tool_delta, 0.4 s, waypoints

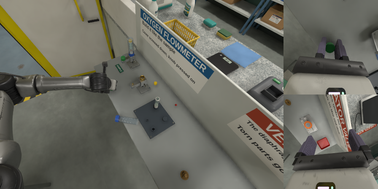R 413 265 -157, 18 88 43, 90 -33 30, 94. L -177 605 425, 8 86 50, 99 1 -17, 27. Base. Head 30 59. Camera 632, 0 86 51, 100 0 0

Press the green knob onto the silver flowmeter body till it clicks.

R500500500 L530544451483498527490 B500500500
